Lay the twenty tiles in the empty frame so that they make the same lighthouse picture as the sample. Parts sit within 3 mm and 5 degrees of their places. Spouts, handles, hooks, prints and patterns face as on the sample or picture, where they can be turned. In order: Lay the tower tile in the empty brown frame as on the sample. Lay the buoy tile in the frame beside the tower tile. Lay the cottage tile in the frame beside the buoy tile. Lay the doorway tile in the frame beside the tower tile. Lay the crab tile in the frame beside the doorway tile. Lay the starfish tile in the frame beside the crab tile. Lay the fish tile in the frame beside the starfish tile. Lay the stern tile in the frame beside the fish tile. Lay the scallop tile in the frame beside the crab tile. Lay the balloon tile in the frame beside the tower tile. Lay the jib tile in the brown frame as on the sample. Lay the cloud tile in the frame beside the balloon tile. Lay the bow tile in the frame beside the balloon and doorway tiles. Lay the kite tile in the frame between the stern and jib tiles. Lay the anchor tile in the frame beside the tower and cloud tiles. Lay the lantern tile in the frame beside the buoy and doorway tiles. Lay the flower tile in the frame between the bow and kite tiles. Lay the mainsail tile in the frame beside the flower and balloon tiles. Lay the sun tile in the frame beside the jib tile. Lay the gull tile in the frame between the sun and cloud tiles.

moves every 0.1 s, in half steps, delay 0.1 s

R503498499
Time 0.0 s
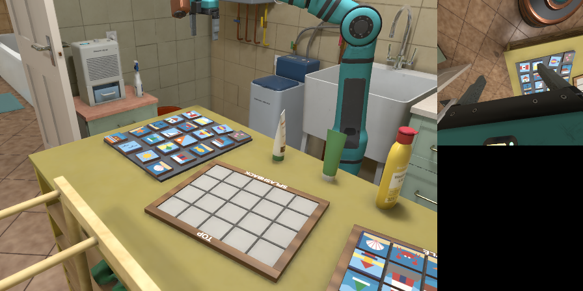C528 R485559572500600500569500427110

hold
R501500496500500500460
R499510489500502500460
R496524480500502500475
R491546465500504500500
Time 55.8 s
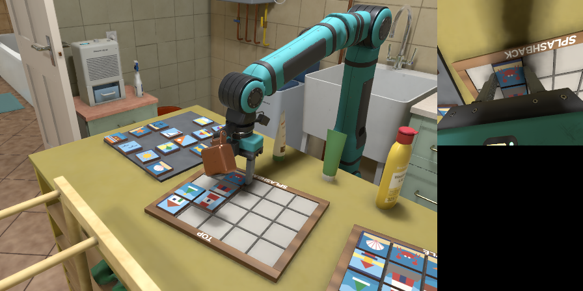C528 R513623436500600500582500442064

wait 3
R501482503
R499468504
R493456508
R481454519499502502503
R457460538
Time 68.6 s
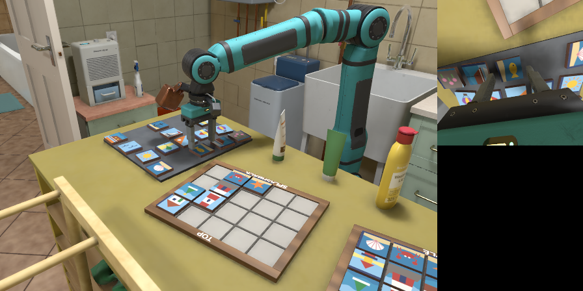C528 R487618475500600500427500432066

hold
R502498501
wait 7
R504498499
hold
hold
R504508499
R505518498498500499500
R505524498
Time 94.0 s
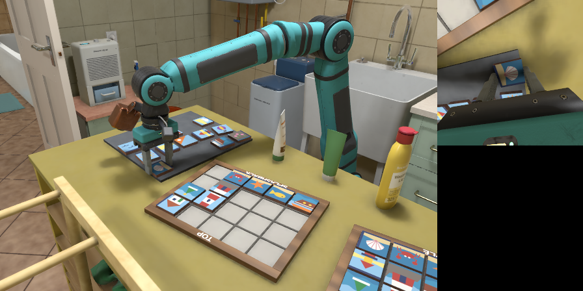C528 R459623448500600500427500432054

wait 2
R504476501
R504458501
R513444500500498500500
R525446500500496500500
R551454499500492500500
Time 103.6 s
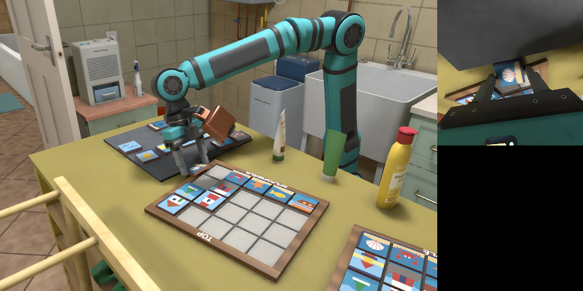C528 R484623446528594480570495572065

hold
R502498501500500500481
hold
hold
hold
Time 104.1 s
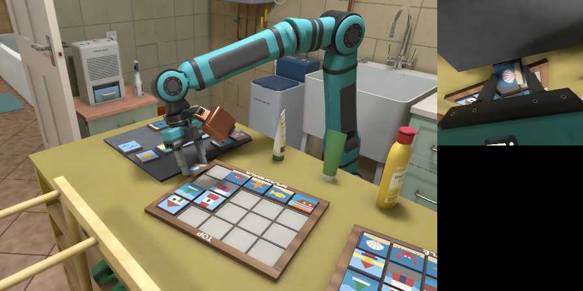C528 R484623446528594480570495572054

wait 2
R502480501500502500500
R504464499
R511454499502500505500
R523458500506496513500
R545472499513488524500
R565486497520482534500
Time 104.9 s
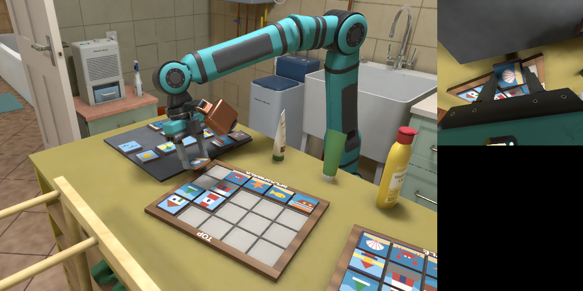C528 R486617446525595481570496572054

R578500495524478540500
R577512497526478541500
R562516498521482532500
R543516498514488522500
R523510500
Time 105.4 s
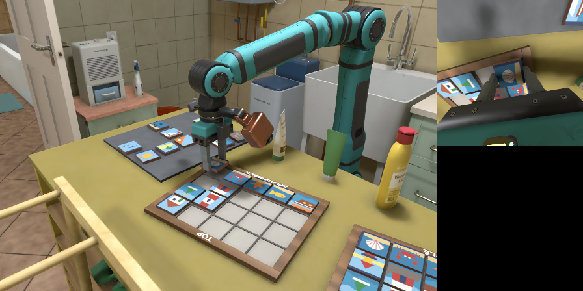C528 R498618446504600498560500580054

R511504499502496505500
R504500501501498503500
hold
hold
R502498501
hold
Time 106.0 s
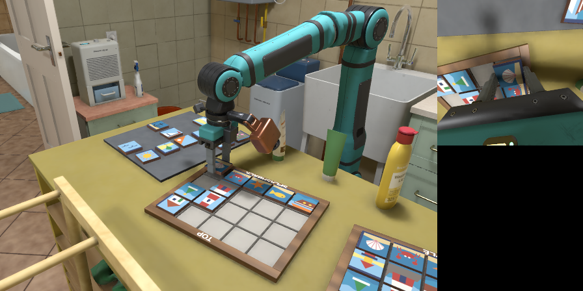C528 R500620445500600500559500581054

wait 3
R502502501
R504508501
R504514501
R504514501
R502510501
R502506501
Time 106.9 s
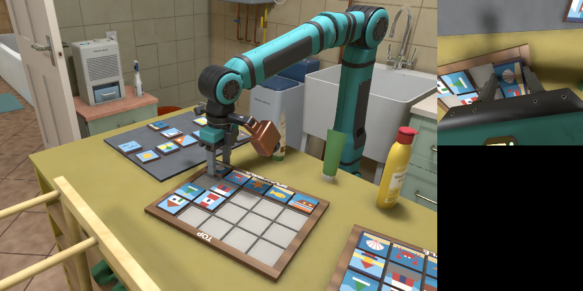C528 R500622446500600500559500581054

R502504501
hold
hold
hold
hold
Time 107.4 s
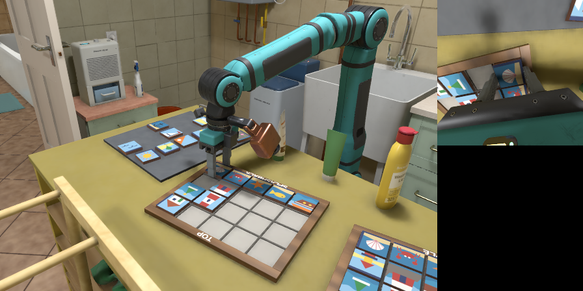C528 R500623445500600500559500581054

R502498501500500500510
R502496501500502500509
hold
hold
R501498503500500500500
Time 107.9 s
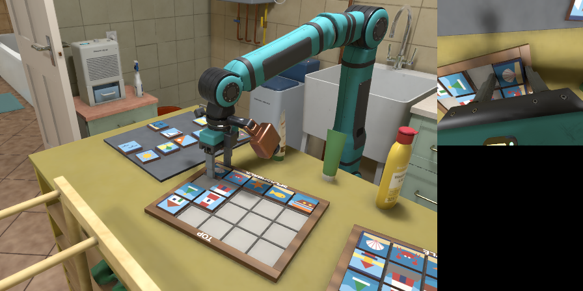C528 R500623445500600500559500581063

hold
hold
R502498501
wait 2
R502482501
R501468503
R502456507500506500500
R502454518500514500497
R502458537500532500500
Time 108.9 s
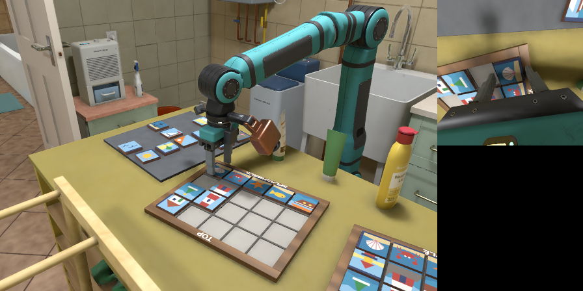C528 R500619446500600500560500580061

R503466558500552500500
R504472580500572500500
R505478597500588500500
R505484608500596500500
R505490614502602501500
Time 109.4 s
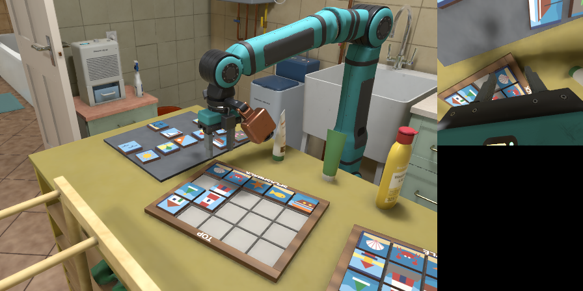C528 R501614456500600500582500557060

R506494616502604501500
R506498616502604501500
R506500616502604501500
R506504616500604500500
R504508616501604503500
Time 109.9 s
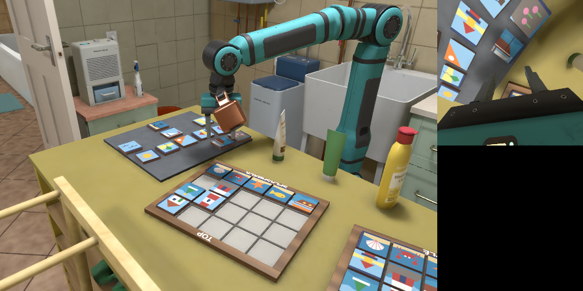C528 R501613480500600500599499487060

R506510616501604503500
R505514614502602501500
R506516610502598501500
R507518597500588500500
R505518582502572501500
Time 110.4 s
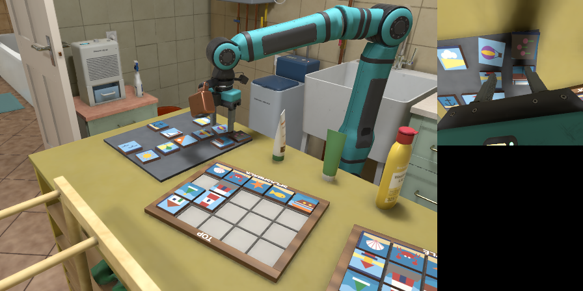C528 R502615499500600500574500432060

R503514558502552501500
R502510537502532501500
hold
hold
hold
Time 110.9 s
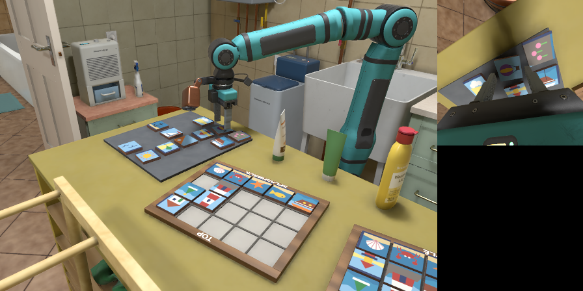C528 R502618510500600500546500411060

hold
hold
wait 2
R504508501499500502503
R504518501
R504524501
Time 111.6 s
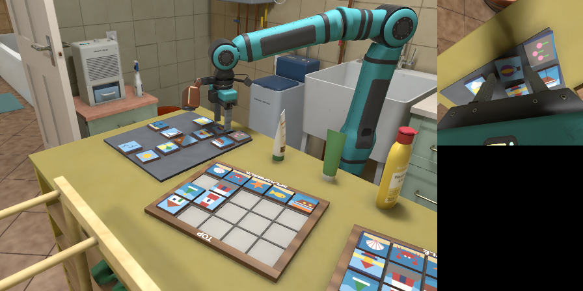C528 R502619510500600500545500411063

R502524501
R500518500
R502512501
R502506501
hold
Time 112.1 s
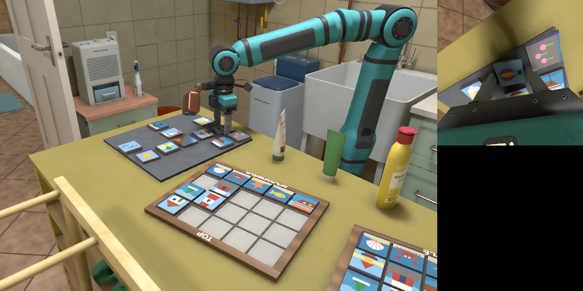C528 R503623510499600500545500411063

hold
R502498501500500500483
hold
hold
hold
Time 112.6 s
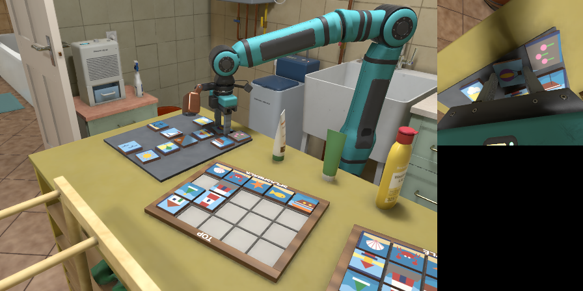C528 R502623510499600500545500411054

hold
R502498501500500500490
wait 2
R502482501
R503466499
R504454489500494500500
R505452472500486500500
R506458441500468500500
R507464407500448500500
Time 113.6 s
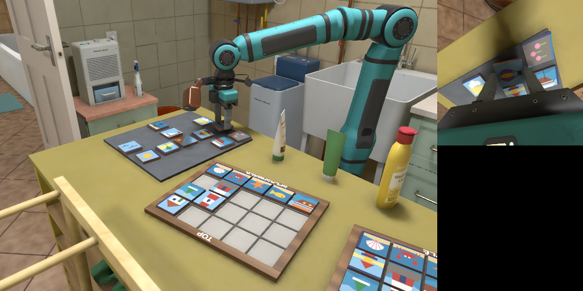C528 R503617508500600500548500413054

R507472369500428500500
R509478340500412500500
R511486322498402499500
R512490312498398499500
R513494310499396497500
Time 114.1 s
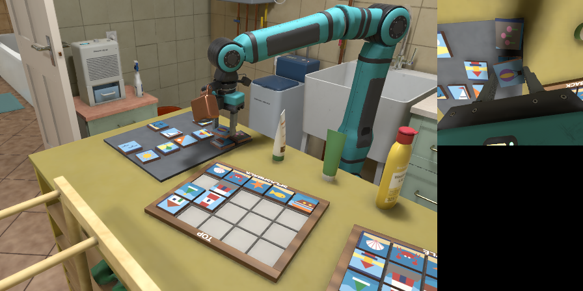C528 R504613479499600501588501452054

R511496307498396499500
R511502307499394497500
R511506307498394499500
R511510307498394499500
R511514307498394499500
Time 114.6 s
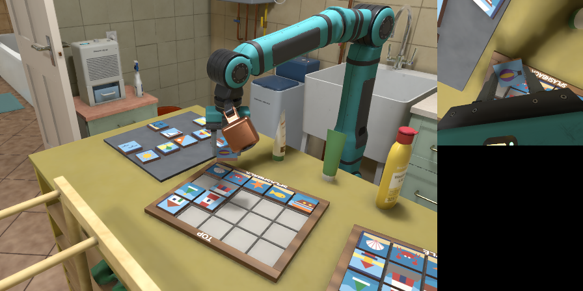C528 R505613444499600501598500518054

R513520310498396499500
R513524316499400497500
R510524336499410497500
R509522363498424499500
R505518405498446499500
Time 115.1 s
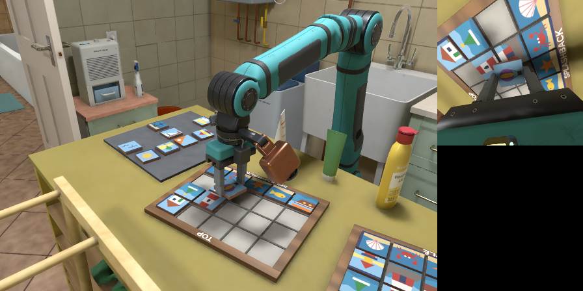C528 R507617413500600500573500568054

R504514440498466499500
hold
hold
hold
hold
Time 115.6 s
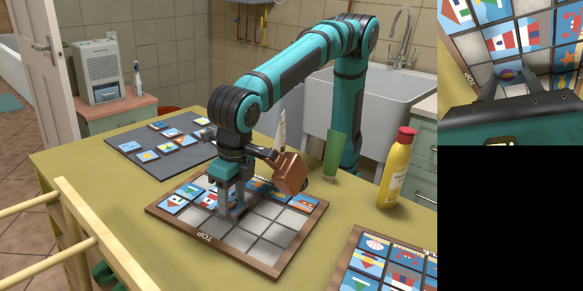C528 R508620403501600500558500581054

hold
hold
hold
R499496502
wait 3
R501498503
hold
hold
R501504503
R501510503499500502500
R501514503
R502514501
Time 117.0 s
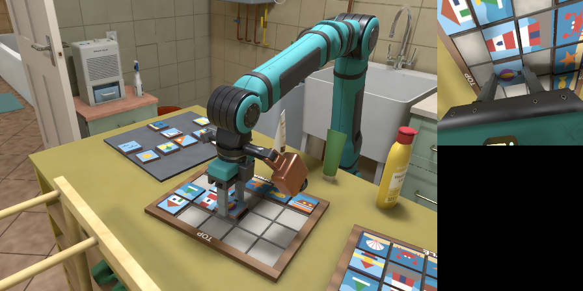C528 R507621403500600500558500581054

R502512501
hold
R501504503
hold
hold
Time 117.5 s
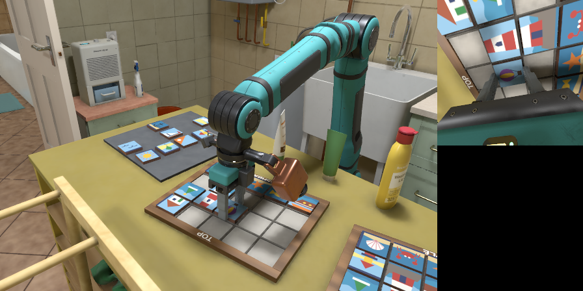C528 R507623403500600500558500581054

hold
R502498501500498500510
R502498501500498500509
hold
R499498502500500500500
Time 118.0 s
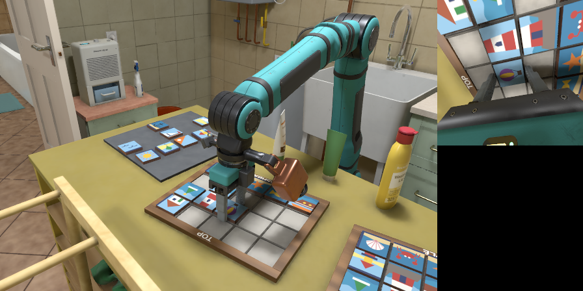C528 R508623403500600500557500582063

hold
hold
R501482503
R501466503
R498454512
R491454526500502500503
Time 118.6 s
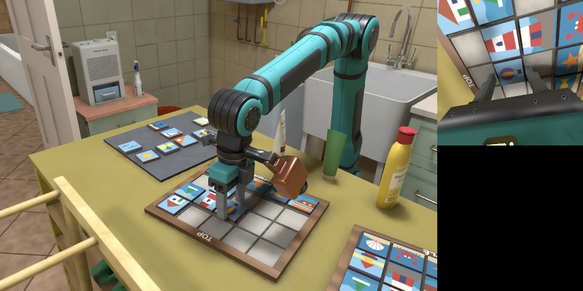C528 R507621403500600500558500582063

R474458557500504500500
R459464589500506500500
R442472624500508500500
R429478651500510500500
R421484667500510500500
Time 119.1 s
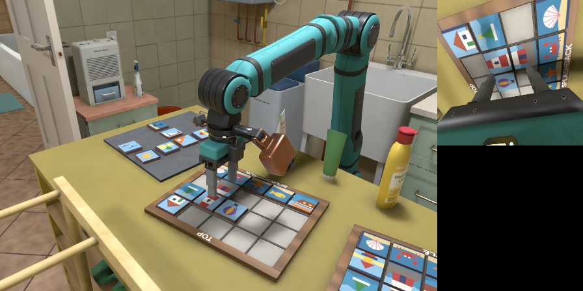C528 R501614416500600499560500580066

R418490675502510501500
R417494679502510501500
R417496679502512501500
R417500679502512501500
R417504679502512501500
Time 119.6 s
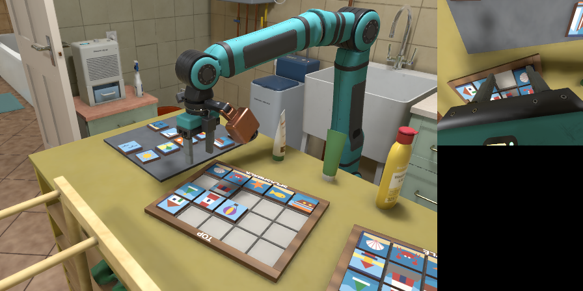C528 R484613452501600499566500575066

R417508681501512503500
R417512681501510503500
R417516679501510503500
R422518672502510501500
R431518652502510501500
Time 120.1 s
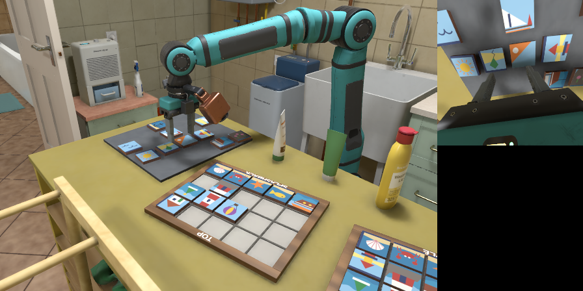C528 R470615482500600499570501571066

R442516626502508501500
R460514590504506501500
R474510557
R488506530
hold
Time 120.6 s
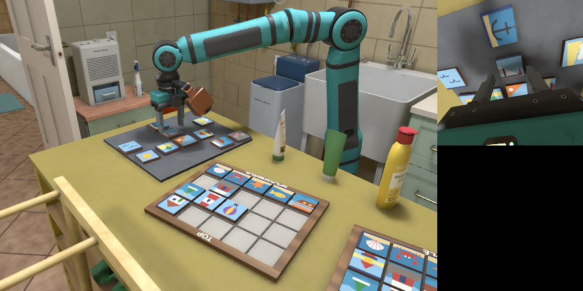C528 R460618502500600500574500568066

hold
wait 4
R505496498
hold
hold
hold
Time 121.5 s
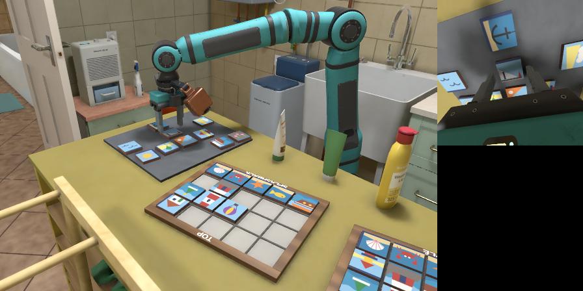C528 R460618503500600500574500568066

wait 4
R503508499498502499500
R503518499
R503524499
R502524501
R504518501
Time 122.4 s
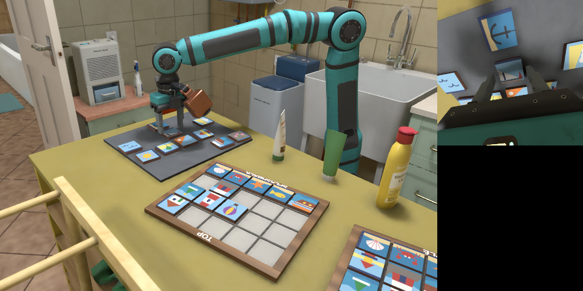C528 R460620502500600500574500567066

R504512501
hold
hold
R503498499
R503498499500500500480
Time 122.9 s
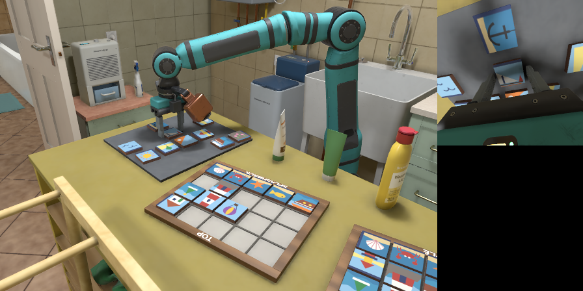C528 R460623503500600500574500567066

hold
hold
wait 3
R502482501
R503466499
R507454492500506500500
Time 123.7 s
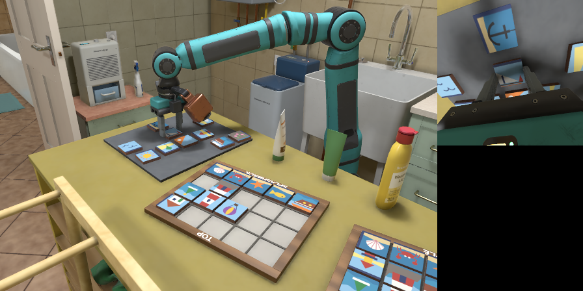C528 R460623502500600500574500567054

R516452478500514500500
R533456454500534500500
R549462426499552502500
R567470398499574502500
R579476375500588500500
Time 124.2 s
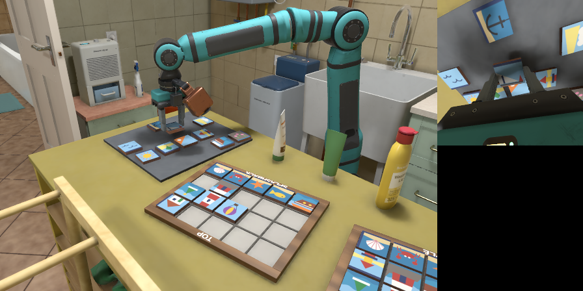C528 R464615496500600500585500553054

R588484361500598500500
R593490354498604499500
R596496351498606499500
R596496351497606501500
R596496351497606501500
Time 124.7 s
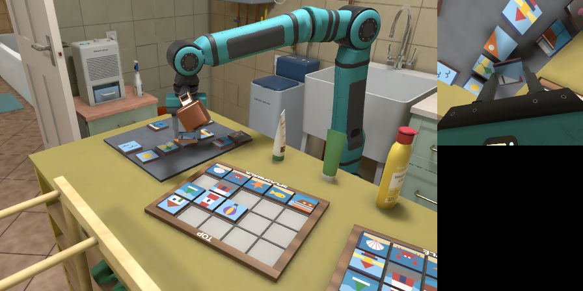C528 R478613473500600501600500499054

R596496351499606502500
R596498351498606499500
R596500351498606499500
R594500350498606499500
R594500350497608501500
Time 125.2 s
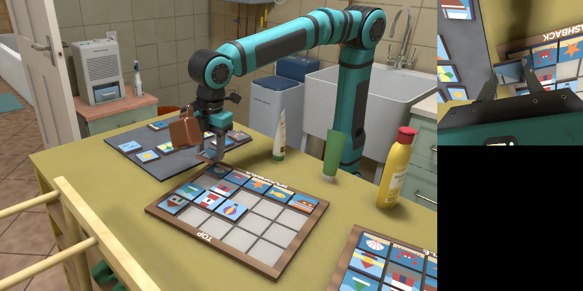C528 R496612445500600501576501435054

R594500350499608502500
R596504351499608502500
R596508351498606499500
R593516352498606499500
R593520354498606499500
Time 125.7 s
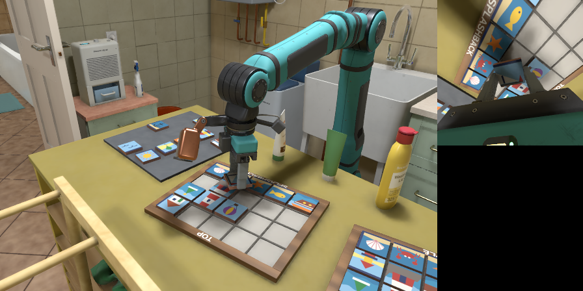C528 R513613417499600501517501401054

R589522359498602499500
R581522376500590500500
R567520396498576499500
R548516428500554500500
R530512457498534499500
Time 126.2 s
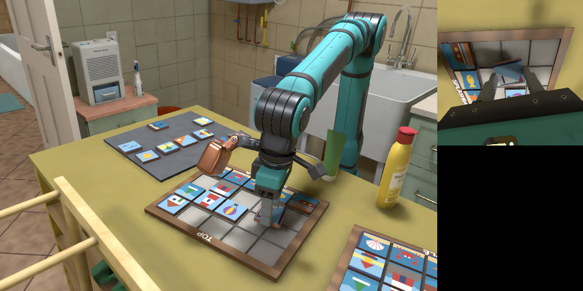C528 R530618389499600501452500412054

R513506479
hold
hold
R500498500500502500500
hold
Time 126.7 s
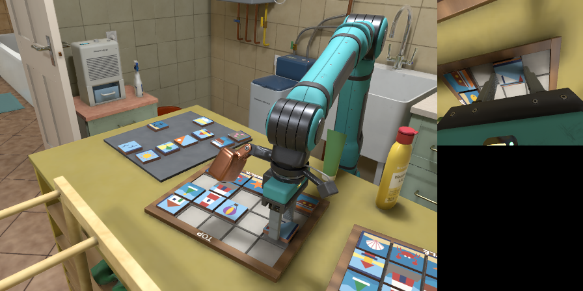C528 R533619385499600500443500418054

hold
hold
R501496504
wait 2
R498496506
R498496506
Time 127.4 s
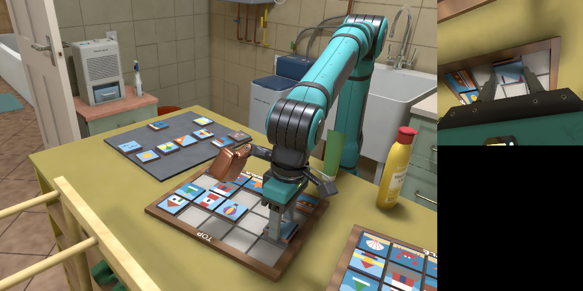C528 R533619385499600501442500418054

hold
hold
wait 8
R502504501
R502512501
R502516501
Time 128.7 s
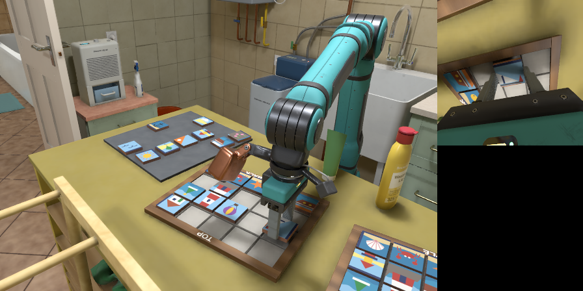C528 R532620386499600501442500418054

R502516501
R501512503
R501508503
hold
hold
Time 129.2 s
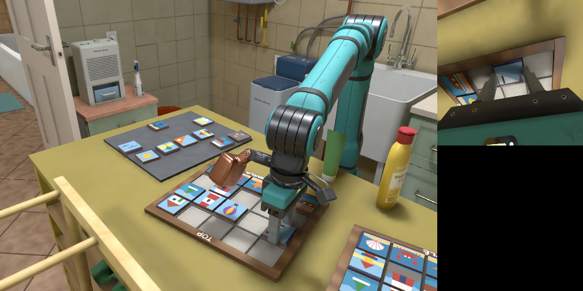C528 R532623385499600501442500418054

hold
R499498502
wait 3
R501498503500500500510
R501498503500500500509
hold
hold
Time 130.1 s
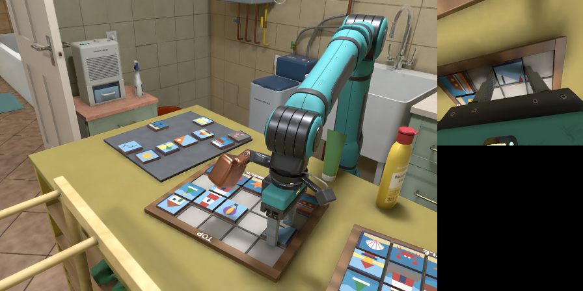C528 R532623385500600501442500418063

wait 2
R499482502
R499466504
R497454514500504500500
R492454529500510500503
R482458557498520499500
R471464591498532499500
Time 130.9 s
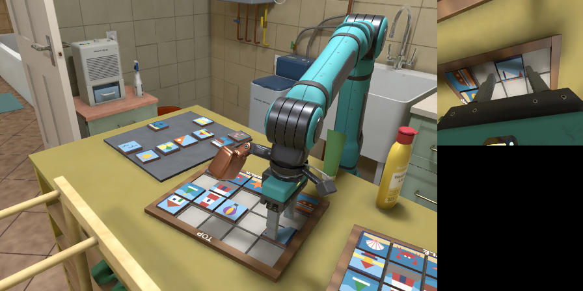C528 R532618386499600501441500419066

R458472627498544499500
R449476654499556502500
R446484670500562500500
R443490677502564501500
R442494681500566500500
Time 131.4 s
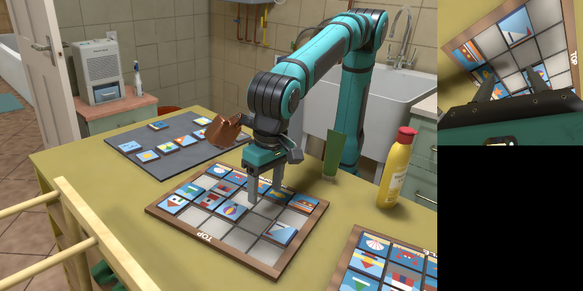C528 R525613408500600500421500439066

R441498683502566501500
R441498683502566501500
R441498683502566501500
R441498683502566501500
R441498683502566501500
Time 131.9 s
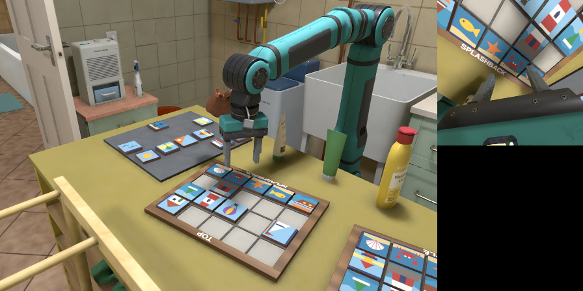C528 R514613442500600500403500477066

R441498683502566501500
R441498683502566501500
R441500683502568501500
R441504683502568501500
R441508683502568501500
